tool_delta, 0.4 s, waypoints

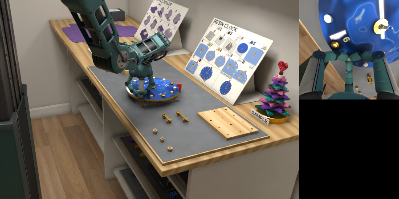R -17 581 1188, 0 100 1, 90 1 -43, 7, tips 0 -12 135, 10 6 135, -10 6 135. Base. Camera 1467, 2 45 89, 100 -4 0

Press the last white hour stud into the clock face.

R502501501500500501493t500510493i486492488m514492489 B500500500
